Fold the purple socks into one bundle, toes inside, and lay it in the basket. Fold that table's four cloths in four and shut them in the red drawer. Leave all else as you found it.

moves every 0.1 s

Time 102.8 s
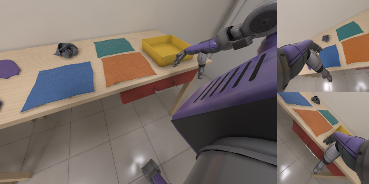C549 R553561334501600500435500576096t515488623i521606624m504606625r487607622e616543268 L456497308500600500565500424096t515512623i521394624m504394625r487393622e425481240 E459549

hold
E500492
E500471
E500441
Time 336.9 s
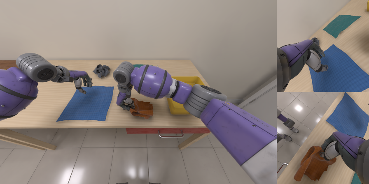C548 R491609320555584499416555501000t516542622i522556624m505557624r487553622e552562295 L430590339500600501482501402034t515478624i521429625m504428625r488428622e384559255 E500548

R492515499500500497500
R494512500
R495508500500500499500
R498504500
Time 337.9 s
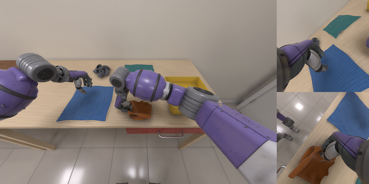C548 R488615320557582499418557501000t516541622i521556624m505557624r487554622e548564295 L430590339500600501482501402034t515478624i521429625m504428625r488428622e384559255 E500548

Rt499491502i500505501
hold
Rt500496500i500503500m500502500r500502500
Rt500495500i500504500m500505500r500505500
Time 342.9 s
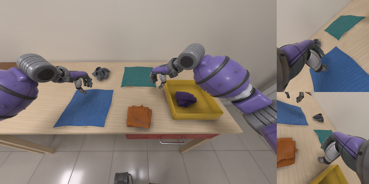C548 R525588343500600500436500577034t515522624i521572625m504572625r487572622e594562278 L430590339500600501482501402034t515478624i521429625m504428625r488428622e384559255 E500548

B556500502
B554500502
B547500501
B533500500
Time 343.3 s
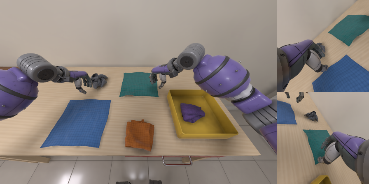C548 R525588343500600500436500577034t515522624i521572625m504572625r487572622e594561276 L430590339500600500482500402034t515478624i521429625m504428625r488428622e384559254 E500548

B519500501
hold
R500498497
hold
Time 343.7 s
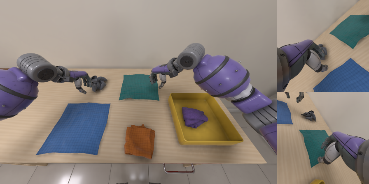C548 R525588343500600500436500577034t515522624i521572625m504572625r487572622e594562278 L430590339500600500482500402034t515478624i521429625m504428625r488428622e384559255 E500548

hold
hold
hold
hold
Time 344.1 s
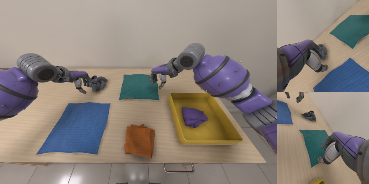C548 R525588343500600500436500577034t515522624i521572625m504572625r487572622e594561277 L430590339500600501482501402034t515478624i521429625m504428625r488428622e384559255 E500548

R500500502500502500500t500499500i500501500r500501500 L506500503500499500500t500501500i500499500r500499500
R500502506500504500500t500498500i500502500m500501500r500502500 L512501506t500502500i500498500m500498500r500498500
R501503510500507500500 L519502510500498500500
R501504512500509500500t500498500i500502500m500502500r500502500 L523502513500497500500t500502500i500498500m500498500r500498500
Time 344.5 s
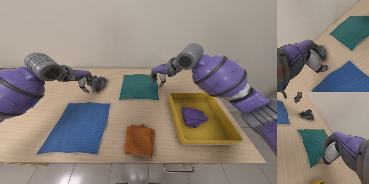C548 R525588345500600500441500580037t515521624i521573625m504573626r487573622e593562278 L435590341500600500483500401037t515479624i521427625m504427625r488427622e387562259 E500548

R501505513500510500500 L526503515501497500500
R501507513500510500500t500498500i500502500m500502500r501502500 L526504515501497500500t500502500i500498500m500498500r500498500
R501507513500509500500i500501500 L523505514500497500500
R500507512501509500500t500497500i500502500m500502500r500502500 L524505515500497500500t500502500i500498500m500498500r500498500
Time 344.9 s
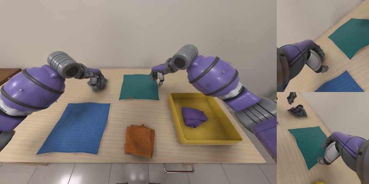C548 R526591351500600500453500588041t515519624i521575625m503575626r488575622e589563280 L446592347500600501488501401041t515481624i521425625m504425625r488425622e396567268 E500548

R501508513501510500500i500501500 L523507515500497500500
R501509513500510500500i500502500m501502500r500502500 L522508515501497500500t500502500i500498500m500498500r500498500
R500509513500510500500 L521508515501497500500
R500509513501510500500t500498501i500502500m500502500r500502500 L520508515500497500500t500502500i500498500m500498500r500498500
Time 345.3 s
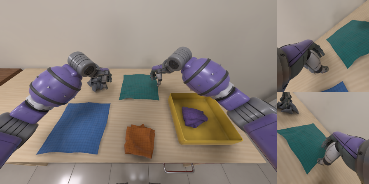C548 R526594356500600500465500593045t515517624i521577625m504577626r488577622e586565282 L454595353500600501492501400045t515483624i521423625m504423625r488423622e405570276 E500548

R500510514501509500500 L520509516500497500500
R500510514500509500500t500498500i500502500m500502500r500502500 L520509516501497500500t501502500i500498500r500498500
R500510514500510500500 L520509516501497500500m500499500
R500510514500509500500 L519509516
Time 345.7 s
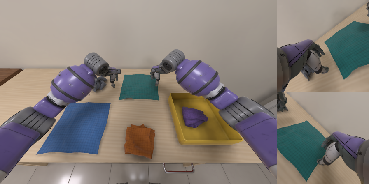C548 R526599362500600500480500598049t514515624i521579625m504579626r488579622e581566284 L464599361500600501497501400049t515485624i521421625m504421625r487421622e415572281 E500548

R500511515501508500500 L518510518500499500500t500501500
R500512516501507500500 L518511520
R500513516500507500500 L518512521
R499514517500507500500 L518514521
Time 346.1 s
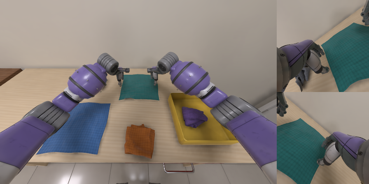C548 R526604369500600500491500600050t514514624i521579625m504579626r488580622e575567287 L472604369500600501498501400050t515486624i521421625m504421625r487420622e425572287 E500548

R499515515501507500500 L515516519
R500517512501506500500 L512518515
R500520508500505500500 L508521510
R500521505 L504521506
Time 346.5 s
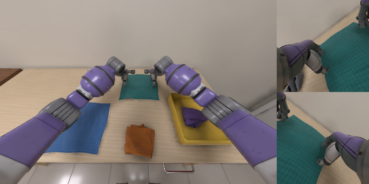C548 R526612375500600500501500600050t514514624i521579625m504579626r488580622e569569288 L478612376500600501498501400050t515486624i521421625m504421625r487420622e434572289 E500548

R500520502 L501520502e502503498
R500516501 L500516500
R500509500 L499509500
R500503500
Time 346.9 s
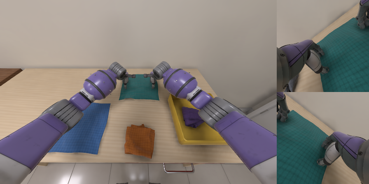C548 R526618375500600500501500600050t514514624i521579625m504579626r488580622e567571287 L478618376500600501498501400050t515486624i521421625m504421625r487420622e435573289 E500548

hold
hold
R500500500500501500500 L500500500
R500502500 L500502500
R500504500 L500504500
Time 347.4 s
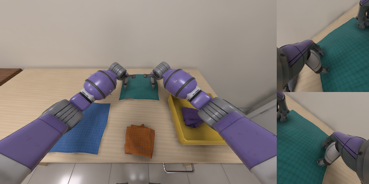C548 R526618375500600501502499600050t514514624i521579625m504579626r488580622e567571287 L478618376500600501498501400050t515486624i521421625m504421625r487420622e435574289 E500548

R500505500 L500505500
R500505500 L500505500
R500506500 L500506500
R500506500 L500507500
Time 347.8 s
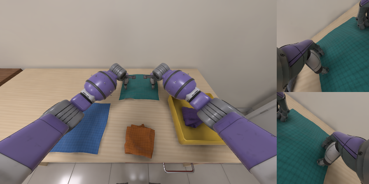C548 R526620376500600501502499600050t514514624i521579625m504579625r488580622e567572287 L478620377500600501498501400050t515486624i521421625m504421625r487420622e435574289 E500548

R500507500t501500500
hold
L499506500t501499501
hold
Lm500499501
hold
Rt502501501 Lt502499500
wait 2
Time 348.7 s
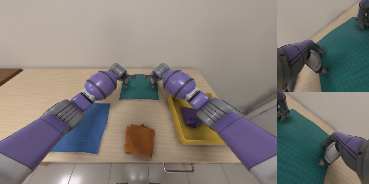C548 R526620376500600501502499600050t514514624i521579625m504579625r488580622e566572288 L478620377500600501498501400050t514486624i521421625m504421625r487420622e435574289 E500548

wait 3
Rm499501500 L499506500499500500500
R500506499t503501500
Lt502499500
hold
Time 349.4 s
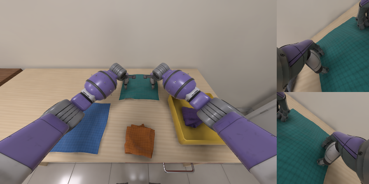C548 R526620376500600500502500600050t514515624i521579625m503580625r488580622e566572288 L478620377500600501498501400050t515486624i521421625m504421625r487420622e435574289 E500548

hold
Rm501500500
R500506500500500500500
Rt503500500 L499507500
R500507500499500500500 Lt503499501
Lm499498501
L500506500
R500506500
